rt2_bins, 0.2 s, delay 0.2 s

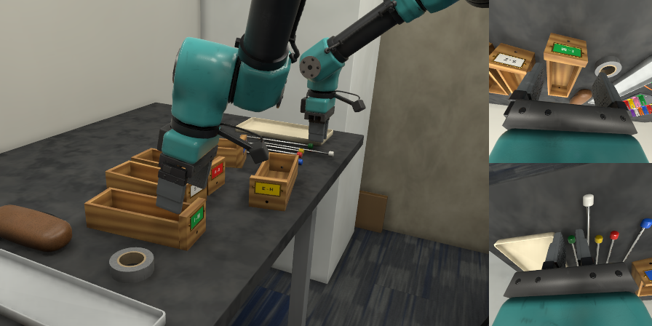R 758 -290 820, 0 0 -100, -31 95 0, 20. L 650 250 873, 19 7 -98, -41 91 -1, 82. Camera 164 651 1163, 62 -69 -36, -74 -68 3

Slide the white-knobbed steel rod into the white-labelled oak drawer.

0 128 128 128 128 128 128 201 128 128 128 128 128 128 33
